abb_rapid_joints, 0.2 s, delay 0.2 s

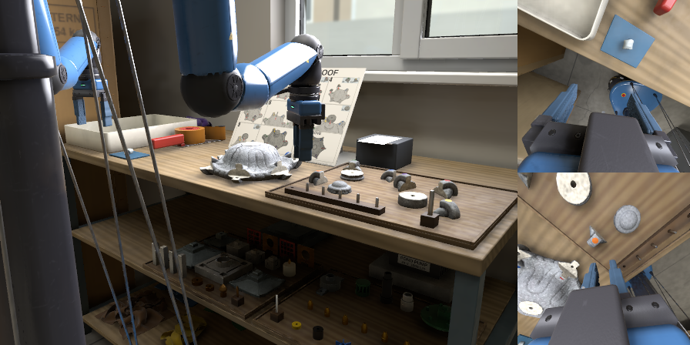R joints 7 -3 110 0 -106 43, 410 -256 84, 0 0 -100, -77 -64 0, 23. L joints 29 10 101 0 -111 -29, 438 414 120, 0 0 -100, 0 -100 0, 94. Torso joints 734. Base. Camera -498 -594 296, 87 43 -25, 44 -90 -1
T_ROB_R: MoveAbsJ [7.2,-3.2,109.6,0.3,-106.3,43.0], vmax, fine, tool0;
T_ROB_R: g_MoveTo 22.6;
T_ROB_L: MoveAbsJ [29.0,9.9,100.7,0.1,-110.6,-28.9], vmax, fine, tool0;
T_ROB_L: g_MoveTo 94.0;
Set_torso [733.8];
Set_base [0.0,0.0,0.0];

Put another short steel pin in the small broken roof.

T_ROB_R: MoveAbsJ [15.3,-12.9,117.2,0.0,-104.4,34.9], vmax, fine, tool0;
T_ROB_L: MoveAbsJ [29.0,10.0,100.5,0.0,-110.5,-28.9], vmax, fine, tool0;
Set_base [0.1,0.2,0.0];
